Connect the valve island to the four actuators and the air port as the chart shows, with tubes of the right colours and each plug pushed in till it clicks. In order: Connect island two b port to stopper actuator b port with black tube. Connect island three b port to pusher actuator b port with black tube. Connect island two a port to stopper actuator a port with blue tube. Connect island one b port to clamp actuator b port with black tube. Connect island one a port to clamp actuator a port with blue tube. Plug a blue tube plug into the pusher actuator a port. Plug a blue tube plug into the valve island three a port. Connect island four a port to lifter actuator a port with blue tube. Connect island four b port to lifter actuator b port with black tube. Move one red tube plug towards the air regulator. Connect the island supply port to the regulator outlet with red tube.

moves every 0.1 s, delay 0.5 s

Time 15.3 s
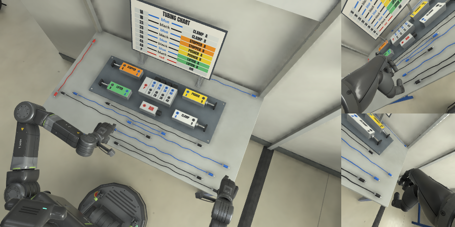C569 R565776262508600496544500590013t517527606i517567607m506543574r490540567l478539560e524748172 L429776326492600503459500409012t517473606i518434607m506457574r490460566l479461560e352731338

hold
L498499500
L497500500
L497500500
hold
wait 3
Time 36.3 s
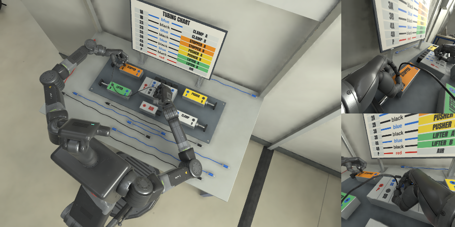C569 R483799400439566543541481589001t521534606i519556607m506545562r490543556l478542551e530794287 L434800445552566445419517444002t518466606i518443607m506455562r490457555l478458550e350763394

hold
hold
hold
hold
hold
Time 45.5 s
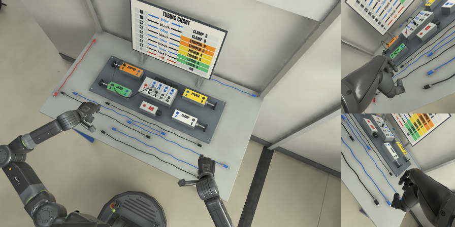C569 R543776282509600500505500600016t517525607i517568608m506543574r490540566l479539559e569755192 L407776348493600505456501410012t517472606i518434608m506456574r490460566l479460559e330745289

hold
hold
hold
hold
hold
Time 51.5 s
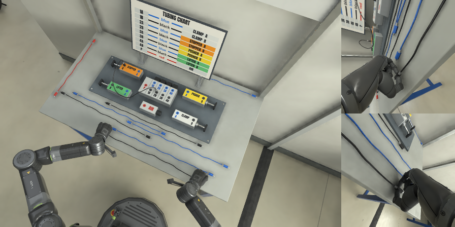C569 R543815275530594482544503590002t518534606i519558607m506544564r490541558l478541552e563772198 L408815342446581524450492414002t518466606i519442606m506455565r490459558l478459552e347760291

R500502499489498483500
R500502498490499484500
R500502498494499489500
hold
hold
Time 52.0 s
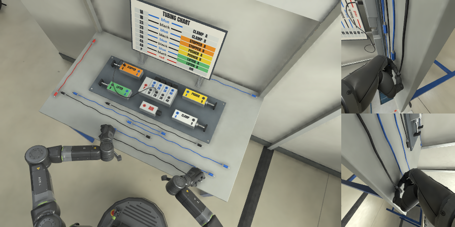C569 R544815275554577466544509590002t518534606i519557607m506544564r490541558l478541552e558772211 L407814342429562535450490414003t518466606i518442607m506455565r490459558l478459552e353762294

Rt500506497m500500501r500501500 Lt501495498i501505499r500499500l500500501
Rt501512494i502490496r500501501l500500501 Lt501489495i502510496m500500501r500499501
Rt502519489i503485491r500501500 Lt502482490i503516491r500499500
Rt502520488i503483490m500500499r500501499l500500499 Lt502481489i503517490m500500499r500499499l501500499
Rr500501498 Lt502481489i503518490m500500498r500499498l501499499
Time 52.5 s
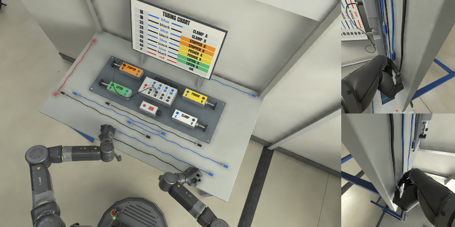C569 R544814274568561460544510589002t518534606i519557607m506544564r490541558l478541552e555772216 L407814342429562535450490414003t518466606i518442607m506455565r490459558l478459552e353762294

Rm500501498 Ll500499499
Li503518489
Lm500500499r500500499l500500499
hold
hold
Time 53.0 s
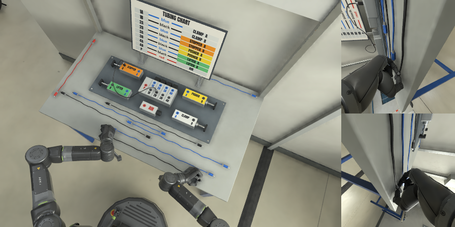C569 R544814274568561460544509589001t518535606i519557607m506544564r490543557l478541552e555772216 L407814343429562535450491414001t518465606i519442607m506455565r490457557l478459552e353761294

R500500499499500501500t502517489l500501499 L500498498498499499500t502483489i503516489
R500498499500500502500t502517490i503484491 L501494497497499498500
R498493500501500504500t502516491 L503487497497498495500t502484491i503515491
R497487500503501506500t501514492i502486492r500500499 L505481498498497492500t501488494i502512494
R496483502504501507500t501509495i502491495m500500499 L507479499500495490500t501493496i502508496m500499499r500499499
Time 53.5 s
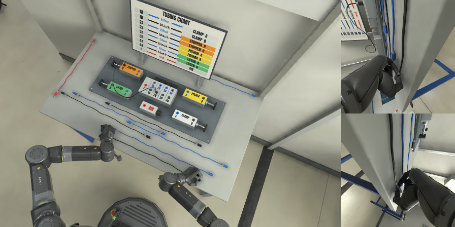C569 R544814274568561460544509589001t518535606i519557607m506545563r490543556l478541552e555772216 L407814342429562535450491414001t518465606i519443608m506455563r490457556l478458551e354761294

R496482504505502508500t500506497i501494497r500501499 L508479500503492489500t501494497i501506497
R495481507506502509500 L510480502505489488500
R495481509507502510500 L510481503507488488500
R496481510508502510500 L510481503507488488500
R495480510509503510500e502493500 L511481503508487488500
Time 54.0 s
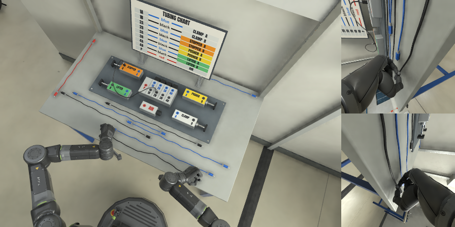C569 R543811275563567461544510589001t518535606i520557608m506545563r490543556l478542551e556771215 L409809342434569530452492413000t518464606i520443608m506455563r490457556l478458551e352759294

R495480510509503510500 L511481503508487489500
R495480511509503510500 L510481503508487489500
R495482511508502510500 L510481503508487488500
R495481511508502510500 L510481503508487488500e513498506
R495481510508503510500 L510482503507487488500e514497506
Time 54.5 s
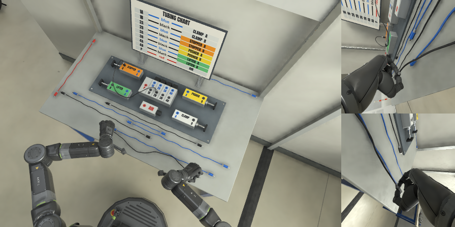C569 R540802280550581468546507589001t518535606i519557608m506545562r490544555l478542551e557768215 L414800343445580525470510405002t518465606i519443608m506454562r490456555l478458551e356759296

R495481511509503510500 L510481503507487488500
R495480511509502510500 L511482503508487488500
R495482511509502510500 L511484503508487489500e516498505
R495484514509503510500 L512486504507487489500e516487507
R496487517508503510500 L514488506507487489500e516477508
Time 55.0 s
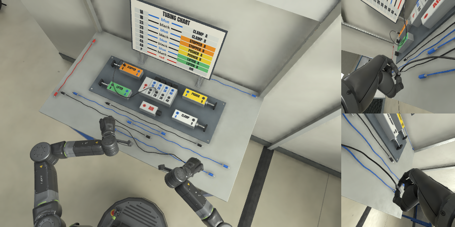C569 R536793286532592479549502587001t518535606i519557608m506545562r490544555l478542551e558766216 L420791345457587525497527404002t518465606i519443608m506454562r490456555l478458551e363759299

R496490522508502510500 L516491508508487488500e518477507
R497492526509502510500 L517493509508487488500e521481506
R496494527509503510500t501507497i501493496m500500501 L518496509508488488500e522487505
R497495528509503510500t501508496i501492495 L518496509508488488500e523490504
R496495529509502510500t501509496 L517495509507487488500e524492503
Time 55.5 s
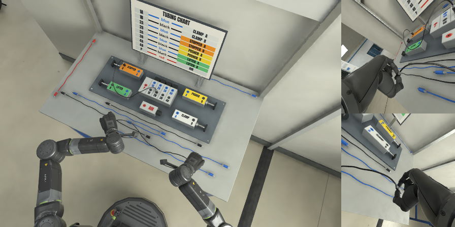C569 R533784294514599493553498585001t518535606i519557608m506545562r490544555l478542551e557766218 L427783348470591528526536411002t518465606i519443608m506454562r490456555l478458551e371754302

R497496528509503509500t501510495i502491495 L517495509507487488500e524493502
R497496528509503509500t501511494i502490494 L518496509508487488500e524496501
R497495528509503510500t501513494i502488493 L518495509508487488500i501507496m500500501e525497500
R496496529509502510500t502513493 L518496508508487488500e525499499
R496496529509502510500t502515492i501486491 L518496508508488488500t500492496i501508495e525501499
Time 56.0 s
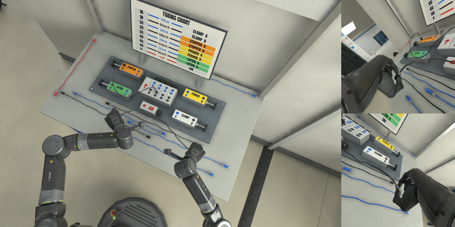C569 R531781309496600508558496582001t518535606i519557607m506545563r490544555l478542551e553768222 L437781353482592536554540426002t518465606i519443608m506454562r490456555l478458551e382747304

R496496528509503510500 L517497508508488488500e525504498
R496495528509503510500i497486491 L518496509508487488500t501491495i502509495
R496495528509503509500 L518495509508487488500t501490495
R496497528509503510500 L518496509507488488500t501488494i502511493
R496496528509503510500 L518496509508488488500t501487493i502512492
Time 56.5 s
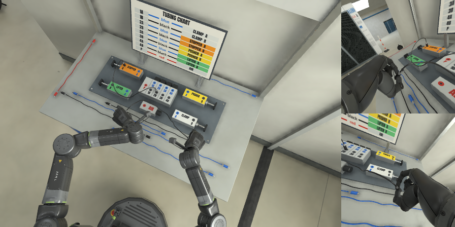C569 R528779325479595523562495578000t517536606i526555607m506545563r490544555l478542551e548770228 L446779359492589545578534447002t518465606i519443608m506454563r490456555l478458551e395746304

R496496528509503510500 L518496509508487488500t501485492i503514491
R497496526509503509500 L517496508507488489500
R497497523508502507500 L514496507506490490500
R497497517506502505500 L511497504505492492500t502486492
R497497511504501504500 L507498502504495494500
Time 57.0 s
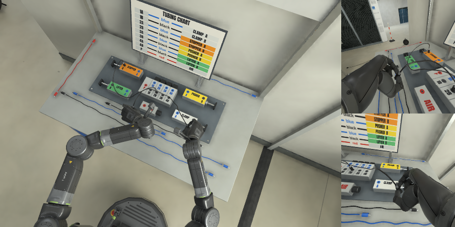C569 R526777341464585538567495574001t518535606i519557608m506545563r490544555l478542551e541771234 L456777365500583556593521470001t518465606i518443607m506454563r490456555l478458551e409748302

hold
L500498499501499499500
L499499499
hold
L499499499
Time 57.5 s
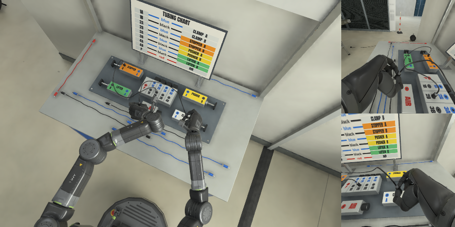C569 R524776354455574550570495571001t518535606i519557608m506545563r490544555l478542551e535771238 L464776369502576565599506490001t518465606i519443607m506454563r490456555l478458551e421748298

hold
hold
L498498500
hold
L499498499
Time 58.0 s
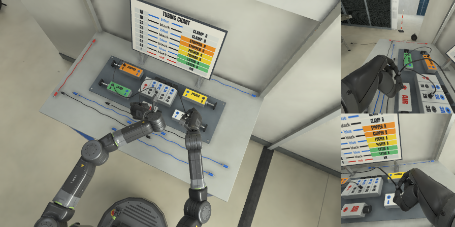C569 R524776355454573550570495571001t518535606i519557608m506545563r490544555l478542551e535771239 L465776369502575566600504492001t518465606i519443607m506454563r490456555l478458551e422748297

hold
hold
B502498501
B508491505
B516482509
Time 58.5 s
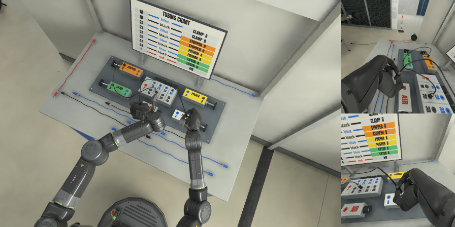C569 R524776355454573550570495571001t518535606i519557608m506545563r490544555l478542551e535771239 L465776370502575566600504491001t518465606i519443607m506454563r490456555l478458551e422748297

B524473514
B532465518
R503500500 B537459521
B540456522
R498497498500500500500 B542455523
B542454524
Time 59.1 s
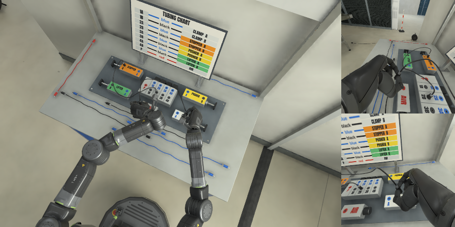C569 R527775358453573550569495572001t518535606i519557608m506545563r490544555l478542551e542771244 L467775372502575566600504493001t518465606i519443607m506454563r490456555l478458551e429748299

R500499499t503515493i503485490 B539457522
B535461520
B529467517
B523475513
B515484508
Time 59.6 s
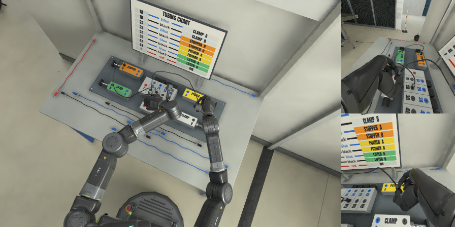C569 R543776376449573545563496578001t518535606i519557608m506545563r490544555l478542551e568771264 L483776385496575566600504502001t518465606i519443607m506454563r490456555l478458551e450748309

B506493503
hold
hold
hold
hold
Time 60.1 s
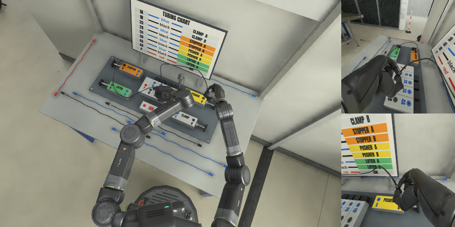C569 R555776390446573542558496582001t519535606i519556608m506545563r490544555l478542551e585771278 L494776395491575565600505508001t518465606i519443607m506454563r490456555l478458551e463747317

hold
hold
hold
hold
hold
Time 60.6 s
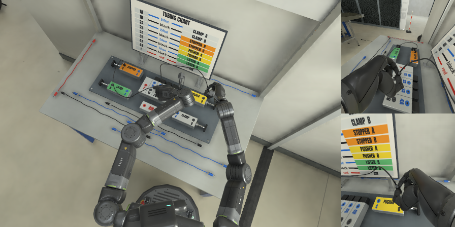C569 R555776391446573542557496582001t519535606i519556608m506545563r490544555l478542551e585771278 L494775395491575565600504509001t518465606i519443607m506454563r490456555l478458551e464747317

hold
hold
hold
hold
hold
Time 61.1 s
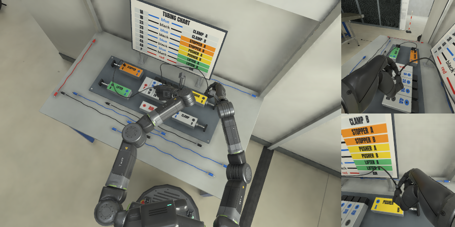C569 R555776391446573542557496582001t519535606i519556608m506545563r490544555l478542551e585771278 L494776395491575565600504509001t518465606i519443607m506454563r490456555l478458551e464747317

hold
R499498499
hold
R499498498t500514493
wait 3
R498505499502500503500 L499504499504500500500
R497512499504500506500 L498511499507500501500t501487493
R496521499507499509500 L497519499511500501500
R495525500509499511500 L497523500514501501500
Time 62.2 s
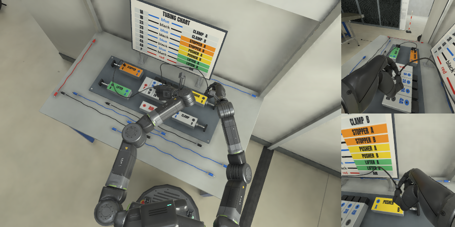C569 R555776391446573542557496582001t519535606i519557608m506545563r490544555l478542551e585771278 L494776395491575565600504508001t518465606i519443607m506454563r490456555l478458551e464748317

R495528499508500511500 L498526500514501501500
R495526499507500510500 L498525500512501501500
R497520499505500507500 L499520500508501501500
R498515499503500504500 L499514499505500501500
R499507499 L500506499
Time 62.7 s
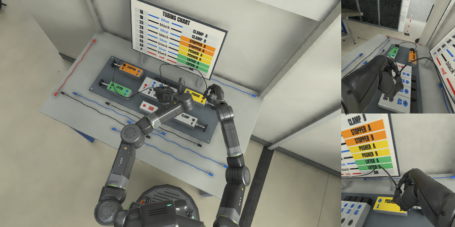C569 R553783391438562547557495582001t519535606i519557608m506545563r490544555l478542551e585780274 L493783396491565575600504509001t518465606i519443607m506454563r490456555l478458551e460754317

L500501499
hold
L499499499
hold
hold
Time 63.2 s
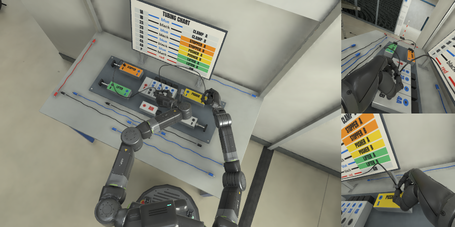C569 R552793391431551551558496582001t519535606i519557608m506545563r490544555l478542551e583788270 L493792397490554583600505509001t518465606i519443607m506454563r490456555l478458551e459762316

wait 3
R499506500504499497500 L500506499
R500513500508499495500t500513494 L500512499
R500515500506500496500 L500514499
R500510499 L500510499
R500507499502500499500 L499507498500500501500t501488494i502513492e504501499
R501505498502500498500 L499505496498500502500
R501504498499501495500 L500504496491499502500
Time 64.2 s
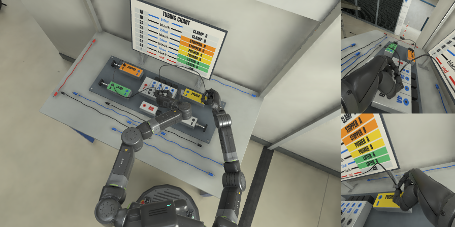C569 R552795392432552553557491582001t519535606i519556608m506545563r490544555l478542551e582789269 L493794397490554583600505509001t518465606i519443607m506454563r490456555l478458551e460763315

R501504498495502492500 L501503496485499501500
R501503498493502490500 L501502497488499500500
R502503498493502490500
hold
R502503498498501497500
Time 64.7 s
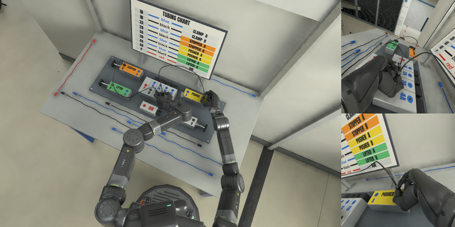C569 R552799392435551556556484581001t519535607i519556608m506545563r490544555l478542551e582791268 L493798396489556582599507509001t520465606i519443607m506454563r490456555l478458551e462764315

hold
hold
R502505498498501496500t499516491i504484488r500499500 L501503497496500501500t498485492i502514491
R503506498497501493500t499519489i504482486 L501505497493500501500t499482489i503517488
R503508498498501493500 L502507497494500502500t498482489
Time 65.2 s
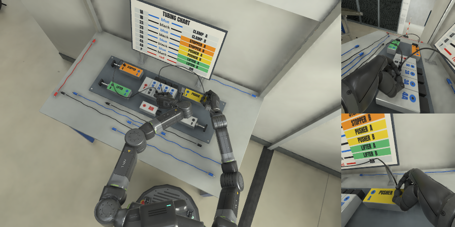C569 R552800392443564553556483581001t520535607i519556608m506545563r490544555l478542551e581789270 L493799396488565575599508509001t521465606i519443607m506454563r490456555l478458551e464762315

R503510498500501496500i504481486e502501499 L502508498496500503500
R503512498501501498500 L502510498498500503500
R503514498500501498500 L502511498499500503500
R503515498500500498500 L501510498
R503513498500500498500 L501511498498501502500
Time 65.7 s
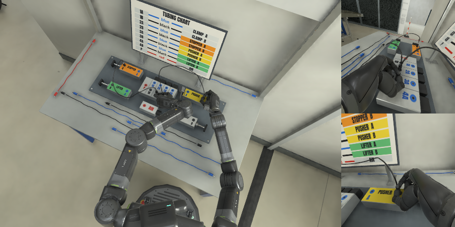C569 R553800392448568552556481581001t521535607i519556607m506545563r490543555l478542551e580788271 L493799396487569571599510509001t522465606i519443607m506454563r490456555l478458551e466762314

R503514498 Lt498481488i503517490
L502511497
Rt499520488i503482489
L501510498
hold
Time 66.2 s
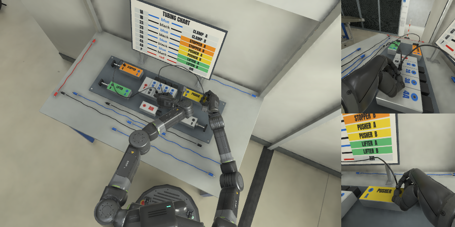C569 R553801391451567555555476580001t521535607i519556607m506545563r490543555l478542551e580789270 L493801396483569571599515509001t522465606i519443606m506454563r490456555l478458551e469762313

hold
R500505499499500500500t499516490i503484490 L500504499499500499500t498485491i502515491
R499498499500500500500t499507496i501493496 L500499499500500499500t499493497i501507497
R499497499t500499500i500499500 L499498499t500501500i500501500
Rt500499500i500501500 L499498499i500499500
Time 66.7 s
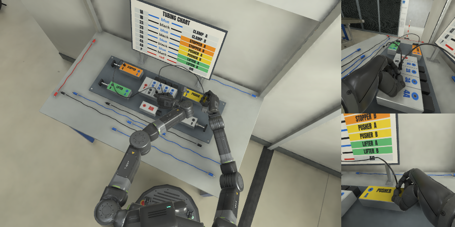C569 R553802391451568555555475580000t523536606i519557607m506545563r490543555l478542551e580790270 L493801396483569570598516509000t524464605i519443607m506454563r490456555l478458551e469763313

Rt500499500i500502500 Lt501502500i500499499
Rt500498500i500502500 Lt501502501i500498499
Rt500496501i500504500r500500501 Lt500505501i499495500r500500501
Rt497493500i499509499m500499505r500499502l500499501 Lt497507501i499492500m500501505r500501502l500501501
Rt496495501i499507500m500498507r500498506l500498503 Lt495505501i499494501m500501506r500502506l501502505
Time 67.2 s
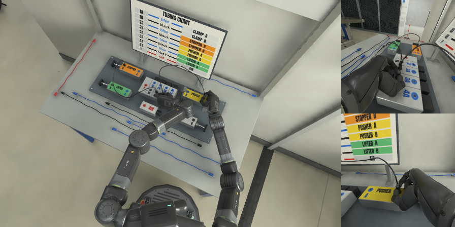C569 R553801391451568555555475580002t522534606i519557608m506545563r490543555l478542551e581790269 L493801396483569570598515509002t524465606i519442607m506454563r490456555l478458551e468762314

R499499499t496497500m500498508r500499504l501498505 L499499498t495502500i499497501m500500506r500502507l500501504
Rm500500506r500499506l502497505 Lm500500506r500501504l501501506
Ri500499500r500499505l501499505 Lt498500499i499500500m500501505r500500503
Rt499500499m500500502l500500504 Lm500501504r500500502l501501504
Rm500500501r500500502l500500502 Lt499500500l500500502
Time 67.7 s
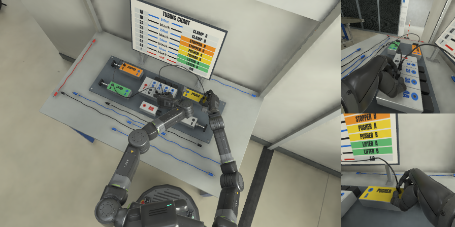C569 R553801391451568555555475580013t520528607i518566607m506544567r490542558l478541552e581790269 L493801396483569570599515509013t521473607i518434607m506455567r490458558l478460552e467762314

Rt499500499m500500501r500500501l500500501 Lr500500502l500500501
R500497499 L500496497r500501501
R501494497t498500500 L501490494t499500500r500501501
R504486494 L501481490r500501501
R507477491t500500501 L502471486e490486506
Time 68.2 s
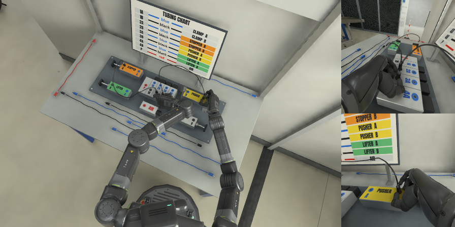C569 R553801391451568555555475580013t518527606i518566608m506543574r490540565l478539559e581790269 L493801395483569570598515509013t518473606i517433608m506456574r490459564l479461559e467762314

R510467487 L502463483500500501500e488480506
R512461484499499499500 L502460482500502501500e487468508
R514461479498499497500 L498464483498505502500e482457508
R515467473496498495500 L492473485496508503500e478459507
R516476466493497492500 L486484487494511505500e470471504
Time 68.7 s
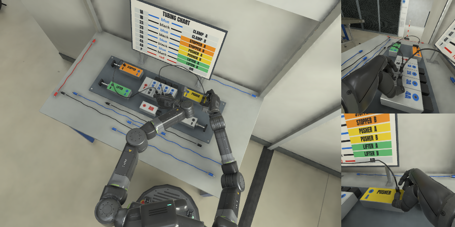C569 R554796390451568555555475580013t516527606i518566608m506544574r490540566l478539559e583789269 L493794392483569570599515509013t517473606i517433608m506456574r490460566l479461559e464759315

R517485460490496489500 L482492489493514506500
R517492457488496486500 L481496490492515506500
R518496455488496485500 L481498490492516506500
R518496454488495486500 L481498491492516506500
R519496454487495486500e526482484 L481498491492516507500
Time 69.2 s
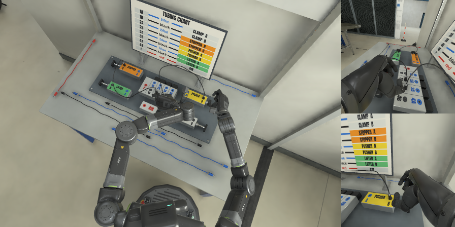C569 R562779377455574550552476582013t517527607i518566608m506544574r490540566l478539559e595784265 L492778384488571569598520496013t517473606i517433608m506456574r490460566l479461559e452742319

R519496454487495485500 L481497491493516507500
R519497454487496485500 L481497490493516506500
R518497454487496485500 L481497490492516506500e465489490
R518497455487495486500 L481498491492516506500e467490489
R517497456487495486500 L481498491492516506500e466491487
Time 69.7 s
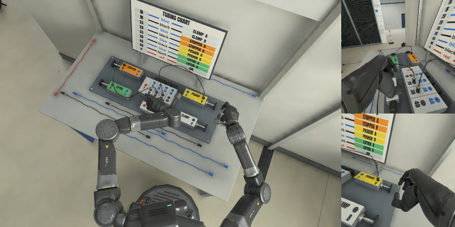C569 R572777353473591531540482590013t517527607i518566608m506544574r490540566l478539559e609777256 L482778379498580560589528466013t517473606i517433608m506456574r490460566l479461559e432737318

R516498460488496487500 L481498491492517506500
R513498467490497490500 L482496491493517507500
R509499476493498493500 L482498490493516507500
R505499486496499495500 L482498491493516506500
R502499494 L482498492492516506500
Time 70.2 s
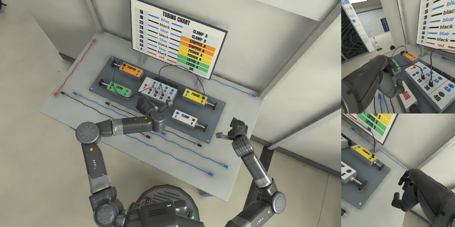C569 R583776329497600508530493595013t517527607i518566608m506544574r490540566l478539559e619769247 L473777374504588548572531437013t517473606i517433608m506456574r490460566l479461559e414732313

L482498491492516506500
L482497491493517506500e475496480
L482497491493517506500
L483497490493517506500
L483499490492516507500
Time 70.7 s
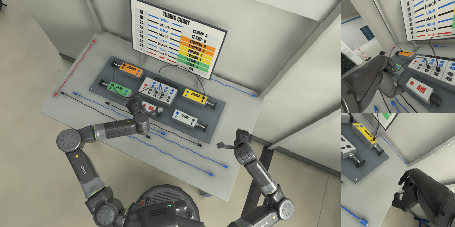C569 R588776318509600498526499596013t517527607i518566608m506544574r490540566l478539559e623766243 L464777369506594534546528416013t517473606i517433608m506456574r490460566l479461559e398731304

L482497491493516507500
L482497491493516506500
L483498491492517506500
L484498491492516506500
L484498491493516506500
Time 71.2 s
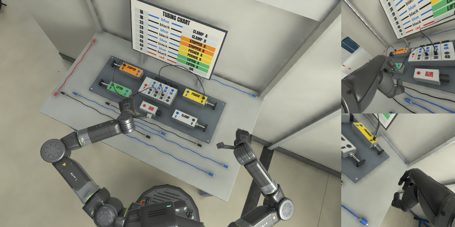C569 R588776318509600498526500596013t517527607i518566608m506544574r490540566l478539559e623765243 L454776364503598520515519403013t517473606i517433608m506456574r490460566l479461559e386730294

L486498492494514506500
L489498493495511504500
L493498495497507503500
hold
hold
